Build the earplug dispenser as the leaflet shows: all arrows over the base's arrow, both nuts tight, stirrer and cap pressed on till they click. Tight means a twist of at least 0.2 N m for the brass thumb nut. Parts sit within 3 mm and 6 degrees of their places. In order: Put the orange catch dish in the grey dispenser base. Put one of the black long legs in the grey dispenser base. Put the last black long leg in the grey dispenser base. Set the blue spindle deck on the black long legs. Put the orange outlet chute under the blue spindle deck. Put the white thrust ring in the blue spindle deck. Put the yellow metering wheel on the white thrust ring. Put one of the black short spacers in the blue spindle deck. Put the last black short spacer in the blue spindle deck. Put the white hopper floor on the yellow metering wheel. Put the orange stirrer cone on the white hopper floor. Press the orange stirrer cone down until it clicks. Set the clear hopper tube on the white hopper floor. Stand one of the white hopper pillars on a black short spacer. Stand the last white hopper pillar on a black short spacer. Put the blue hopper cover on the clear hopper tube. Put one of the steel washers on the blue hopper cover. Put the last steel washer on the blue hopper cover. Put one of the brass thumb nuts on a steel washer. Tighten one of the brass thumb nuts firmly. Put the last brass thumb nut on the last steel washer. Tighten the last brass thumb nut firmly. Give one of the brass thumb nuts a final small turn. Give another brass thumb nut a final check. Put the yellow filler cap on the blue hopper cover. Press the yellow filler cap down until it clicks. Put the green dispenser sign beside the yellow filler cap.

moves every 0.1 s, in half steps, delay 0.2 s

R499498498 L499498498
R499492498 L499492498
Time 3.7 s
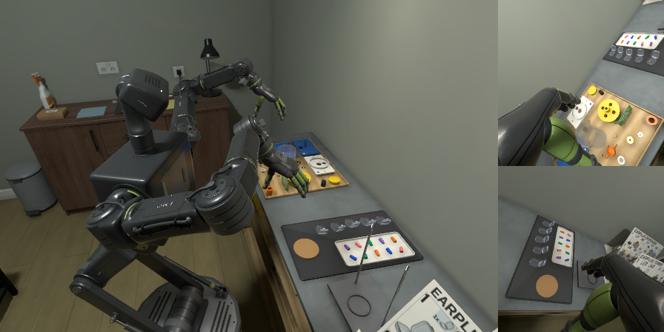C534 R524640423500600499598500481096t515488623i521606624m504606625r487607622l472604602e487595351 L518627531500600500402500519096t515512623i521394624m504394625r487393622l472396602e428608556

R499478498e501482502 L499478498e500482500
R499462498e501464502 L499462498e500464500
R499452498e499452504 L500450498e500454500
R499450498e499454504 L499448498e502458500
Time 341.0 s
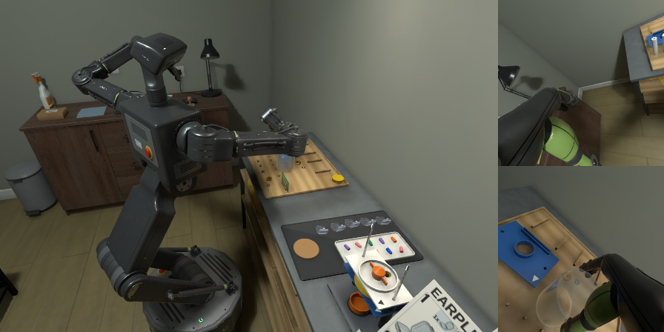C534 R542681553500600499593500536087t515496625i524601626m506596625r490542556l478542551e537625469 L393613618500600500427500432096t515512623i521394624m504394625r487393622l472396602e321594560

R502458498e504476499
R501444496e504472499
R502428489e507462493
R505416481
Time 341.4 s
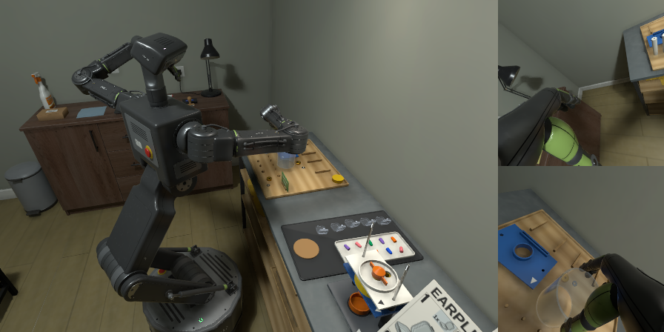C534 R542673553500600499594500535087t515496625i524601626m506596625r490542556l478542551e537621469 L394613618500600500427500432096t515512623i521394624m504394625r487393622l472396602e321594560

R509412462
R513416441
R516430422
R519448407
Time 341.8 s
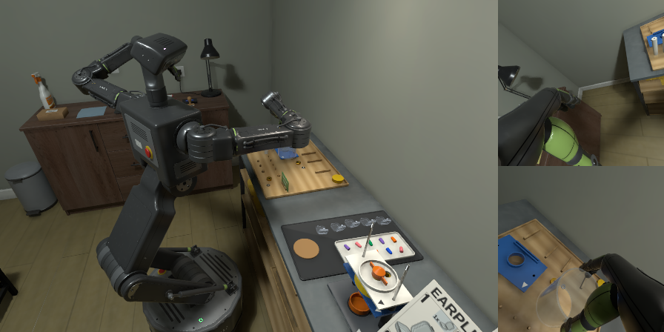C534 R544657547500600499594500535087t515496625i524601626m506596625r490542556l478542551e540613461 L393613618500600500427500432096t515512623i521394624m504394625r487393622l472396602e321594560

R522460398
R523468396e505486397
R522470398e499486394
R521470396e491492396
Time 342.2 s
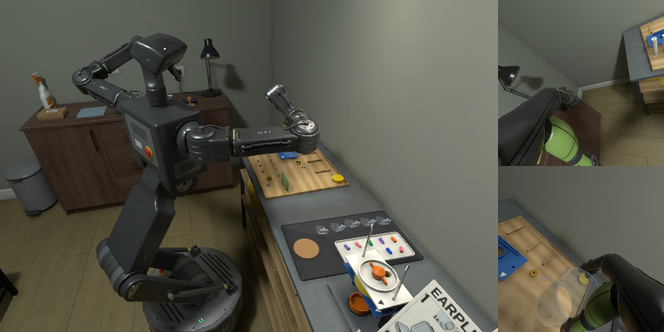C534 R548647527500600499594500535087t515496625i524601626m506596625r490542556l478542551e542609441 L394613617500600500427500432096t515512623i521394624m504394625r487393622l472396602e321594560

R521470396500500500500e483496397
R521472396e475494397
R521472396
R523470396500500502500
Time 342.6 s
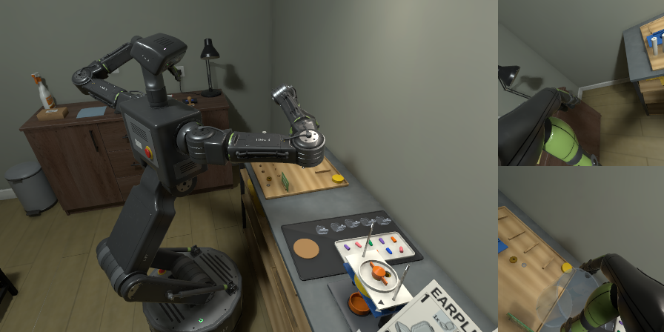C534 R553641506500600500593500535087t515496625i524601626m506596625r490542556l478542551e539608419 L394613617500600500427500432096t515512623i521394624m504394625r487393622l472396602e321595560

R523470396
R523472396500500500500
R522472398
R522472400500500500500
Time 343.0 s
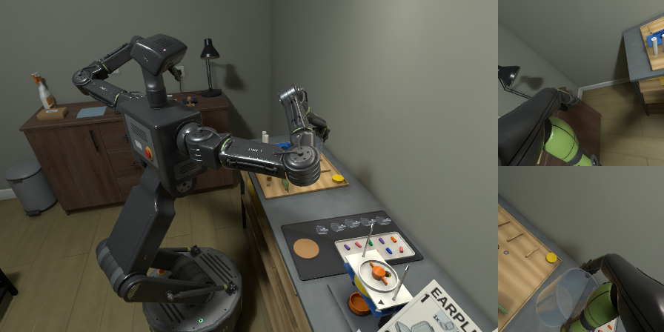C534 R558634480500600500593500536087t515496625i524601626m506596625r490542556l478542551e529609398 L393612617500600500427500432096t515512623i521394624m504394625r487393622l472396602e321595560

R524470398
R522472398
R522472398
R524470398
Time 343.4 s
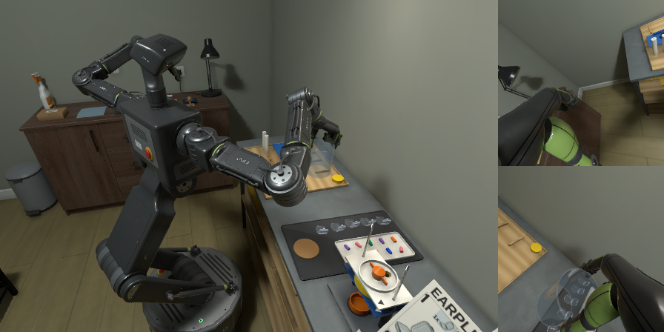C534 R563628458500600501593500536087t515496625i524601626m506596625r490542556l478542551e516611383 L393612617500600500427500432096t515512623i521394624m504394625r487393622l472396602e321595560

R524472400500500500500
R522472400
R522472400
R522472400
